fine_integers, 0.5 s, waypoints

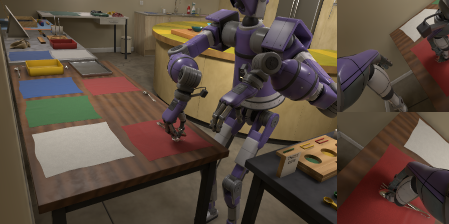R 521 124 913, -34 3 -94, 94 -9 -34, 0, tips 15 37 124, 23 52 125, 6 52 125, -10 43 56. L 479 309 1033, 0 0 -100, -100 7 0, 96, tips 15 12 123, 21 -106 124, 4 -106 125, -13 -107 122. Base. Camera 1109 815 1409, -55 -72 -41, -81 58 8
52106,12410,91278,-21180,-19275,3393,0,1501,3743,12352,2341,5151,12461,600,5243,12480,-996,4265,5612,47894,30883,103344,-21350,23008,-44,9600,1507,1200,12308,2107,-10569,12422,399,-10624,12529,-1252,-10687,12155,0,0,0

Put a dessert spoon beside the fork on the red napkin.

52103,12395,90640,-21189,-19268,3404,0,1546,4462,12135,2242,4789,12323,539,4904,12332,-991,4185,5667,47895,30889,103341,-21351,23007,-43,9600,1507,1200,12309,2107,-10569,12422,399,-10624,12529,-1252,-10687,12155,4,-15,0
